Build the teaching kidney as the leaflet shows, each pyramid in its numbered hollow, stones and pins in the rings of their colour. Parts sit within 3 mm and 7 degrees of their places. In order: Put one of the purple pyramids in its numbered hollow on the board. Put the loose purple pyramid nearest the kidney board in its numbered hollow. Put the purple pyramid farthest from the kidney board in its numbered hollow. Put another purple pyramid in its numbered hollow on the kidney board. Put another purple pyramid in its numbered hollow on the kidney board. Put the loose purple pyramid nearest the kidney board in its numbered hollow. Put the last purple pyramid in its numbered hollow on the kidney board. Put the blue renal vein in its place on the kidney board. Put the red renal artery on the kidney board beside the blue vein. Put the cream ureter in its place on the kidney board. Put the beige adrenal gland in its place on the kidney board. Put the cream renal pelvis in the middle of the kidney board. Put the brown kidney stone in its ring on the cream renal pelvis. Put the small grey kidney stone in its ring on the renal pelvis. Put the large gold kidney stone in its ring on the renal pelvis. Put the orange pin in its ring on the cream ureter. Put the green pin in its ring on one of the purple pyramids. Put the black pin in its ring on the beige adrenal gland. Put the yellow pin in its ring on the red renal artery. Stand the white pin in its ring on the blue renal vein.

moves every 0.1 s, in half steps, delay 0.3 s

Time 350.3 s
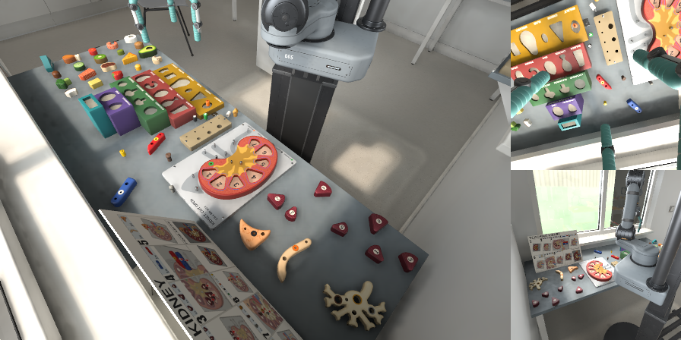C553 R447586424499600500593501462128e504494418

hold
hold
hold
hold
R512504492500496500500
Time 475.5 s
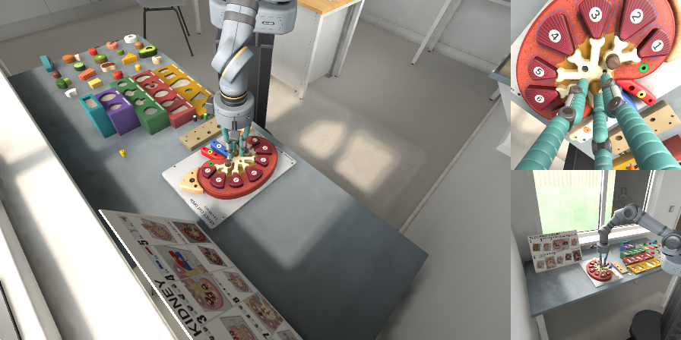C553 R488652379500600500431500427026e501537420

R497468503
R491454522
R480452545500498500496
R467470571500496500500
R458490589501494499500
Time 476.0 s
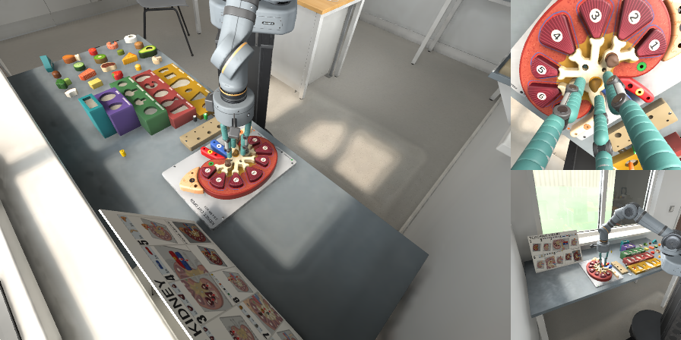C553 R488648379500600500431500427032e501534421

R454500599501494499500
R454500599501494499500
R456500601501494501500e472480556
R456500601501494501500
R456500601503494500500
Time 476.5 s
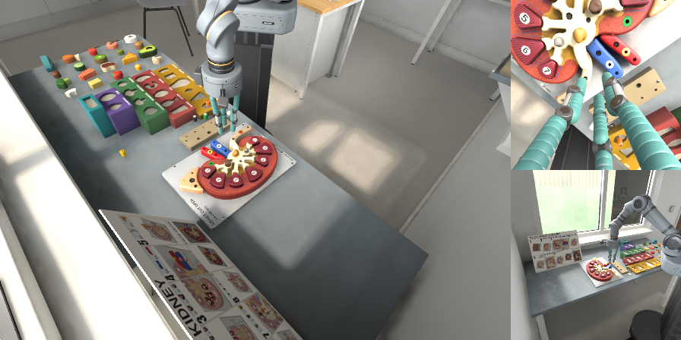C553 R479642399500600499434500425028e496523434

R454502599503494500500
R451502599503494500500
R457504596501494501500
R462518585501496501500
R470534565503496500500
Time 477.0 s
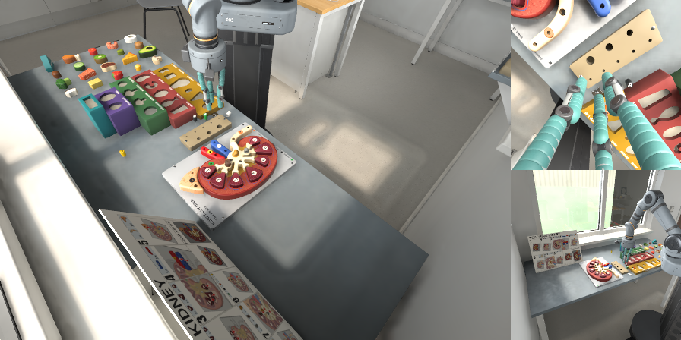C553 R467642426500600499438500421028e488517449

R481540535
R493536513
R499520504
hold
R499500499
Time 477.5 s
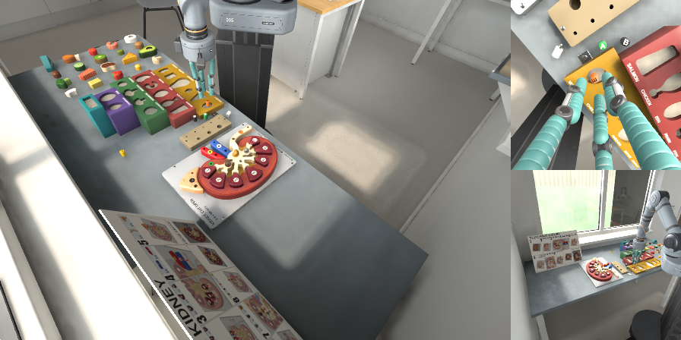C553 R458648445501600500442500419028e477519457

hold
hold
hold
R503510503
R506522505
